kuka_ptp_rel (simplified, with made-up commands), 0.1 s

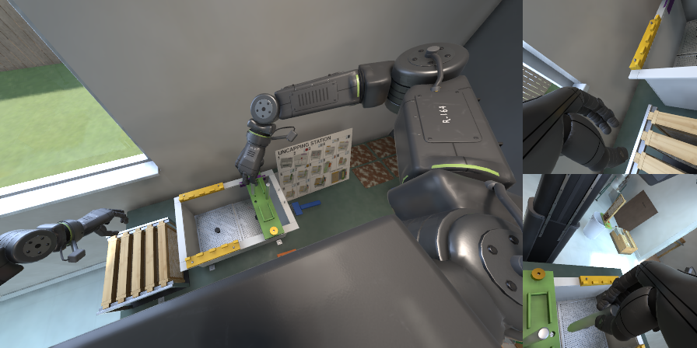R joints 98 42 -114 110 129 -60 -85, 381 -89 418, 2 2 -100, -69 72 0, 5, tips 12 28 104, 20 44 104, 4 48 105, -9 36 47, -18 35 43. L joints 47 84 -82 108 86 -23 -17, 423 358 297, 0 0 -100, -82 57 0, 25, tips 13 -21 105, 20 -58 105, 5 -58 105, -8 -34 56, -18 -33 50. Torso joints 934. Base. Head -19 57. Camera 120 -22 864, 51 -18 -84, -33 -94 0

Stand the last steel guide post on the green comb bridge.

R: PTP_REL {A1 -0.51, A2 1.08, A3 -0.76, A4 1.02, A5 -1.60, A6 3.36, A7 3.19}
R: GRIP(0.0)
L: GRIP(24.3)
